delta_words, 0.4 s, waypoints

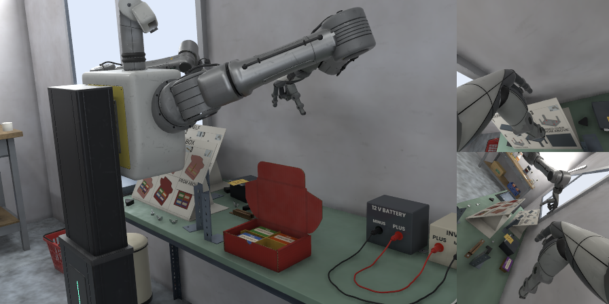R 189 211 1596, 11 95 30, -62 -17 77, 74, tips 9 -10 133, 17 112 134, 6 47 80, -11 43 71. L -90 219 2021, 0 100 0, -51 0 -86, 57, tips 10 -1 134, 16 -101 136, 7 -47 80, -11 -43 71. Base. Camera 613, -1 22 98, 100 5 0

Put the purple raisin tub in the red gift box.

R right 20 down 13 near 20 tipnear 7 tipright 7 close 1t500500500m500500500r500500501 L right 0 open 1t500500500i500500500m500500500r500499499 B500500500
